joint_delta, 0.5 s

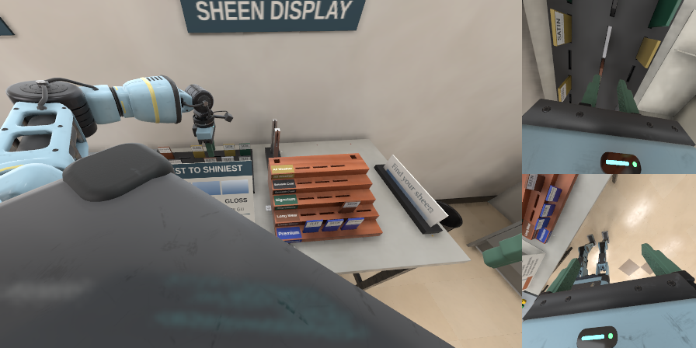R joints 114 56 -80 126 -68 103 -107, 317 -235 345, 0 0 -100, 1 -100 0, 110. L joints 109 73 -114 90 -87 78 -35, 424 507 142, -1 1 -100, -79 -62 0, 31. Torso joints 515. Base. Head 33 47. Camera 81 44 590, 57 37 -73, 55 -83 0

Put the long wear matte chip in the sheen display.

L457498497446507453447500
